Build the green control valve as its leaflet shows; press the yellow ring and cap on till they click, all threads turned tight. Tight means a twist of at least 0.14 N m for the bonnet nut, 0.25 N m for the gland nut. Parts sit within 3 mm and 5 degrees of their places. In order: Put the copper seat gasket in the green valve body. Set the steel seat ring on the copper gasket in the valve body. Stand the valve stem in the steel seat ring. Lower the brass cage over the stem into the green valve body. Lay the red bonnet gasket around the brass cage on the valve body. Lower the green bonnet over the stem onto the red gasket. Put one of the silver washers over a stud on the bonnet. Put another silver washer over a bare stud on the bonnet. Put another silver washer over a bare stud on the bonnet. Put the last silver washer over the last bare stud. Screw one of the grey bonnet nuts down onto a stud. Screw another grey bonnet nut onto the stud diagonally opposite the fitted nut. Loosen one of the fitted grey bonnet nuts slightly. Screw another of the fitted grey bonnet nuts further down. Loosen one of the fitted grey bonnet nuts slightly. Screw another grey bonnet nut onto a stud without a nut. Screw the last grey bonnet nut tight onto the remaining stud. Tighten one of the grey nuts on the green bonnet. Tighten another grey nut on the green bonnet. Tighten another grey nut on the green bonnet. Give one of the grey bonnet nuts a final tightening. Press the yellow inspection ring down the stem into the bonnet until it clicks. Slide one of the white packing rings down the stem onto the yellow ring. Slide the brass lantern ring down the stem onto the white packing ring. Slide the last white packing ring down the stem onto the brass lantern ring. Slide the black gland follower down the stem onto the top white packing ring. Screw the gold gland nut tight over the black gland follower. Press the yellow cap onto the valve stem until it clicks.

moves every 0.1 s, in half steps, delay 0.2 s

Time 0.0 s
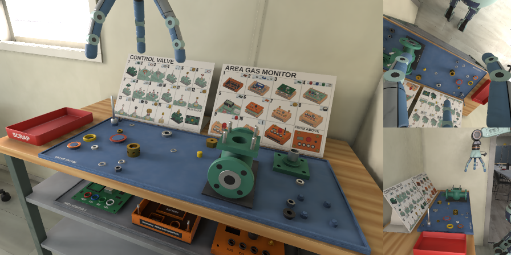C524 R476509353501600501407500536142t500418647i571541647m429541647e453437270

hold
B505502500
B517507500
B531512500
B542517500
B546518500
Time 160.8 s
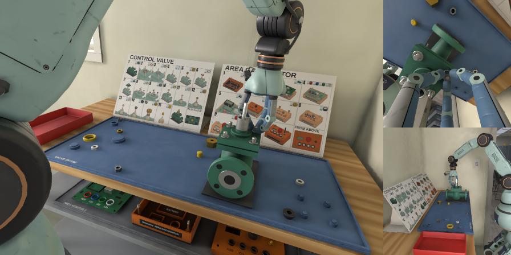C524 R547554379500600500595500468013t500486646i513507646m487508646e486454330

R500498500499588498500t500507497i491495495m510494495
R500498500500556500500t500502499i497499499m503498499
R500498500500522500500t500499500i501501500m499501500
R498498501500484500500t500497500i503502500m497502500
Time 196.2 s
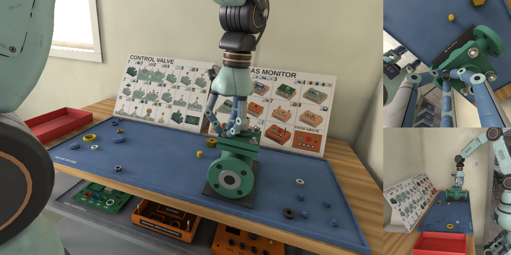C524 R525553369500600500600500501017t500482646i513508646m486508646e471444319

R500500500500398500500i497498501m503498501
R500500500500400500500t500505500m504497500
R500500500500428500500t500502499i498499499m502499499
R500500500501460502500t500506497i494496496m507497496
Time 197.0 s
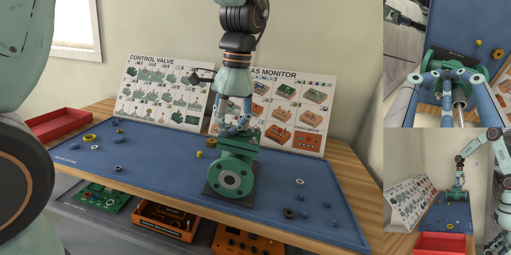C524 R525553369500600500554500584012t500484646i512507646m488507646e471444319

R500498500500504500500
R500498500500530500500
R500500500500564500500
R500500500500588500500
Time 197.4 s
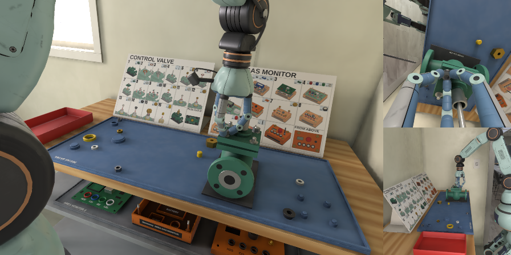C524 R525553369500600500557500582012t500485646i512507646m489507646e471444319

R500498500500600500500
R500498500499600498500
R501498502499592498500t500509496i490495495m509494495
R501498502500564500500t500504498i496498498m504497498
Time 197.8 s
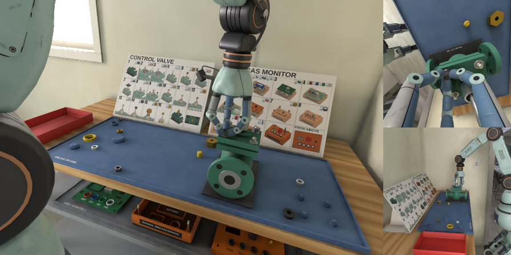C524 R525553369500600500596500528012t500485646i512507646m489507646e471444319

R501500502500528500500t500499500i501500500m500501500
R501500502500492500500t500497500i503501500m498502500
R500500500500460500500t500496500i504502500m497502500
R500500500500430500500t500494500i506504501m494504500
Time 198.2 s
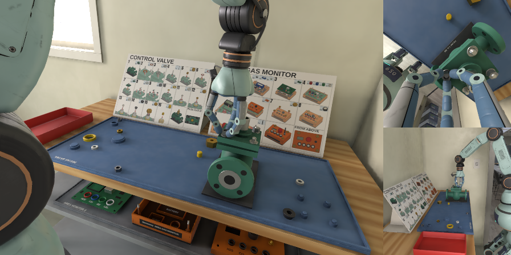C524 R525553369500600500600500491015t500483647i512507646m487507646e471444319

R500500500500406500500t500502500i499499501m501499500
R500500500501396502500t500505500m504498500
R500500500501398502500i496498500m504498500
R500500500500422500500t500500499i496498500m504498500
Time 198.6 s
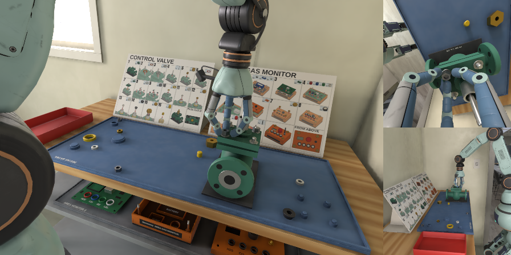C524 R525553369500600500588500547021t500481647i516509647m484509647e471444319

R500500500500454500500t500504498i496498498m503498498
R500500500500508500500t500508497i491495495m508495496
R500500500500558500500t500509497i491494494m509495495
R500500500500588500500t500507497m508496496
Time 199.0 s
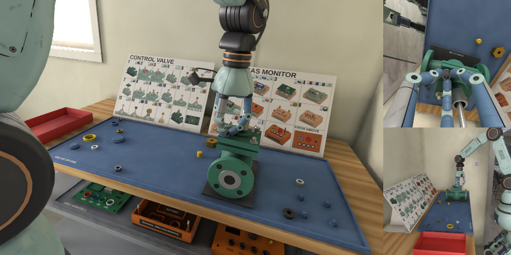C524 R525553369500600500557500582014t500483646i512507647m488507646e471444319

R500500500500602500500t500508496i490494494m509495494
R500498500500600500500t500509496i489494494m510494494
R500498500500592500500t500508497i490494495m509494495
R501500502500564500500t500503499i496497498m504498498
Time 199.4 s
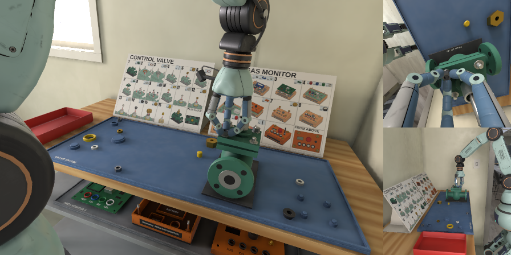C524 R525553369500600500596500528012t500484646i512507646m489507646e471444319

R501500502500528500500t500499500i501500500m499500500
R499500503500490500500t500497500i503501500m498501500
R499500503500460500500t500495500i504502500m496502500
R500500500500430500500t500494500i507504500m494504500
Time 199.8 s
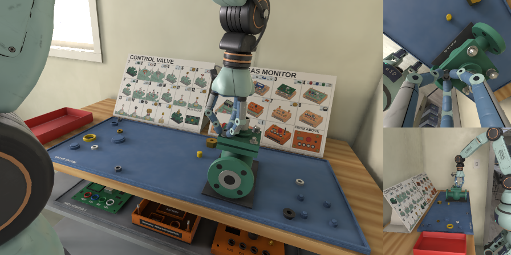C524 R525553369500600500600500491015t500483647i512508646m487508646e471444319

R500500500500406500500t500503500i498499500m498501500
R500500500500396500500t500505500i497498500m499501500
R500500500500398500500m499500500
R500500500500422500500t500500499i496498501
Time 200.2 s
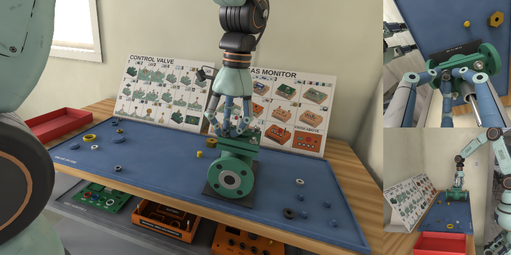C524 R525553369500600500588500547022t500481647i515509646m483510646e471444319

R500500500500456500500t500503499i497498499m503498499
R500500500500508500500t500507497i493496496m509495497
R500500500500558500500t500509497i492495494m510495496
R502500499500588500500t500504498i496498497m503499498
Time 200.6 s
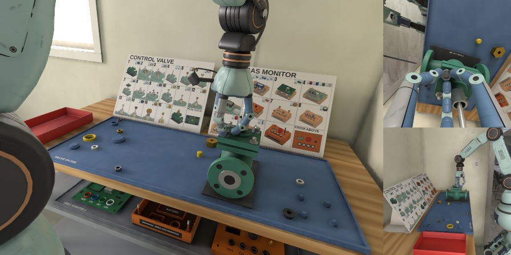C524 R525553369500600500558500582017t500483646i512507647m483509646e471444319

R502500499500600500500t500505498i495497497m502499499
R500498500500600500500t500506497i493496496m503498498
R500498500500594500500t500505498i494496497
R500500500500562500500t500502499i498498499m502499499
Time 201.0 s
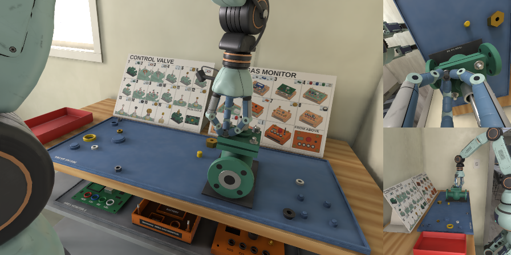C524 R525553369500600500596500528014t500484646i512507646m487508644e471444319

R500500500500530500500t500499500i501500500m499500500
R501500502500492500500t500497500i503501500m498501500
R501500502500460500500t500495500i504502500m496502500
R500500500500430500500
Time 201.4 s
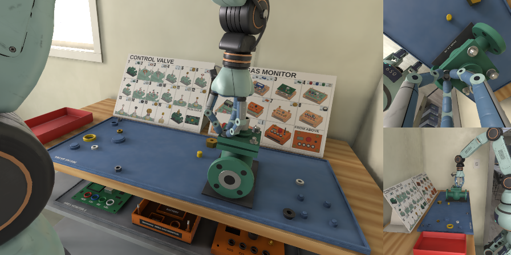C524 R525553369500600500600500491016t500483646i513508646m486508645e471444319

R499500498500406500500t500503501i499499501m499501502
R500500500500396500500t500504501m506497502
R500500500502398499500t500504500i497498500
R500500500502422499500t500500499i496498500m503498500
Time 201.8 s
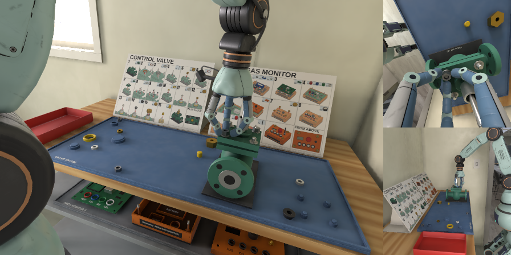C524 R525553369500600500588500547021t500481647i515509646m483510646e471444319

R500500500500452500500t500503499i498499499m501499499
R500500500500478500500t500507497i493496496m506497496
Rt500509497i491494495m509495495
hold
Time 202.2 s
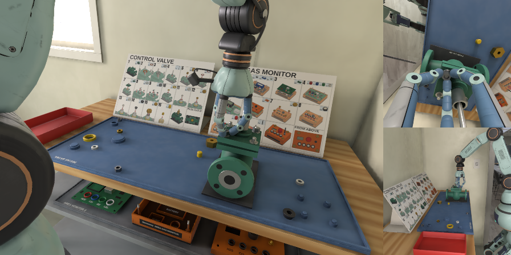C524 R525553369500600500554500584015t500483647i513508647m487507646e471444319

Ri492494495
hold
R501498502500522500500
R500498500498558501500
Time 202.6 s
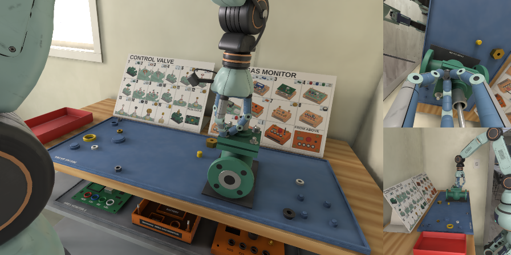C524 R525553369500600501554499584013t500485646i512507646m488507646e471444319

R500500500498586501500
R500500500500598500500
R500498500499600498500t500509496i490494495m509494495
R500498500499596498500t500510495i489494494m510494494
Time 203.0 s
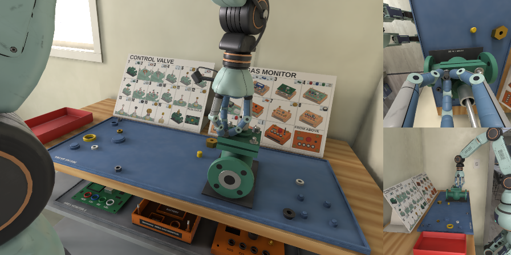C524 R525553369500600500587500550012t500484647i512507646m488507646e471444319

R501500502500572500500t500505498i495497498m505497498
R501498502500538500500t500499500i501500500m500501500
R501498502500498500500t500497500i503501500m498501500
R501500502500466500500t500496500i504502500m497502500
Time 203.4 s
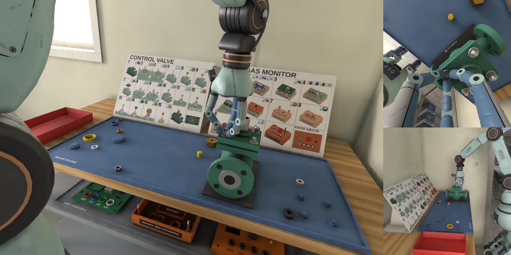C524 R525553369500600500600500491013t500484647i512508646m488507646e471444319

R500500500500436500500t500494500i506503500m494503500
R499500498500410500500t500498500i503502500m497502500
R499500498503400501500t500505500i497498501m503498501
R500500500501398502500t500505500i497498501m503498501
